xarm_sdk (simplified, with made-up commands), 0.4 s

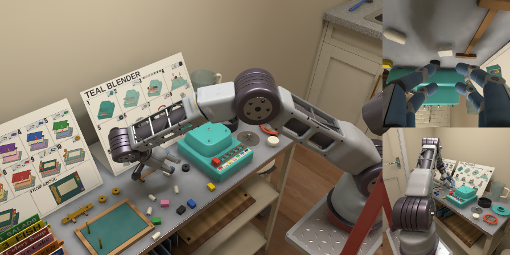R 819 322 62, 7 -68 -73, 99 12 -1, 31, tips 18 -24 146, 18 23 146, -18 23 146, -18 -23 146. Base. Camera 139 881 924, 56 -54 -63, -68 -73 2
arm.set_servo_cartesian([819.4, 322.1, 61.7, -179.3, 43.4, 97.2])
arm.set_gripper_position(209)
arm.move_thumb(18.1, -23.7, 146.3)
arm.move_index(18.4, 23.3, 146.3)
arm.move_middle(-18.4, 22.6, 146.1)
arm.move_ring(-18.4, -22.5, 146.2)
base.move(0.0, 0.0, 0.0)

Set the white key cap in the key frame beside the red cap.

arm.set_servo_cartesian([822.1, 318.7, 61.2, -179.7, 27.8, 107.2])
arm.set_gripper_position(224)
arm.move_thumb(18.1, -24.5, 146.3)
arm.move_index(18.4, 24.8, 146.7)
arm.move_middle(-18.4, 24.1, 146.5)
arm.move_ring(-18.4, -24.0, 146.6)
base.move(0.1, 0.1, 0.0)
